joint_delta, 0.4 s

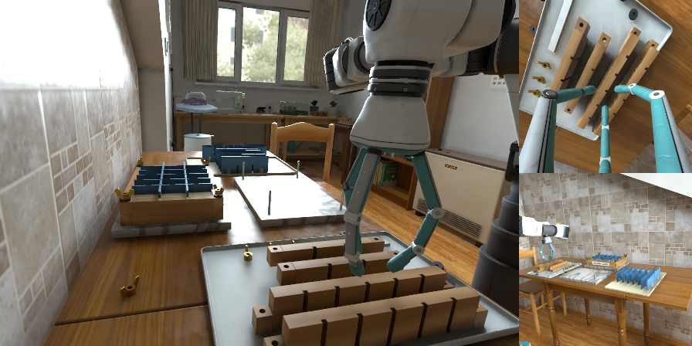R joints 84 20 -78 83 78 -96 -7, 680 -48 89, 0 0 -100, 39 92 0, 43, tips 0 -28 200, 24 13 200, -24 13 200. Torso joints 274. Base. Camera 1008 131 288, -60 -76 -26, -79 61 5

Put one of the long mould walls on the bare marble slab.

R494503491503495514501501t500500500i500500500m500500500 B500500500
